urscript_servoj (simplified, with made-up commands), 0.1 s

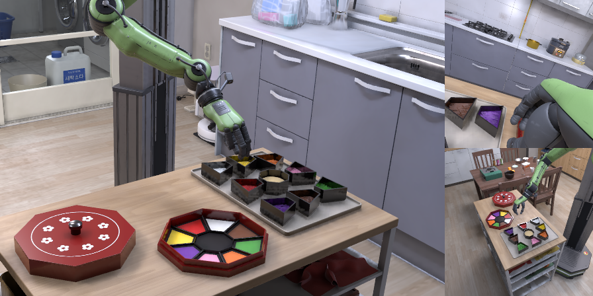R joints -27 49 98 -34 84, 391 -459 155, 28 9 -95, 73 -67 15, 19, tips 15 29 125, 24 63 126, 6 64 126, -10 40 66. Torso joints 936. Base. Camera 852 -1851 788, -32 86 -39, 93 36 5
servoj([-0.4747, 0.8492, 1.7091, -0.5960, 1.4674])
rq_move(204)
set_thumb([0.015, 0.029, 0.125])
set_index([0.024, 0.063, 0.126])
set_middle([0.006, 0.064, 0.126])
set_ring([-0.010, 0.040, 0.066])
set_torso([0.936])
set_base([0.000, 0.000, 0.0000])

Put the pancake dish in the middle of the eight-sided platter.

servoj([-0.3425, 0.7051, 1.6624, -0.7431, 1.4484])
rq_move(219)
set_thumb([0.015, 0.032, 0.124])
set_index([0.023, 0.061, 0.125])
set_middle([0.006, 0.061, 0.125])
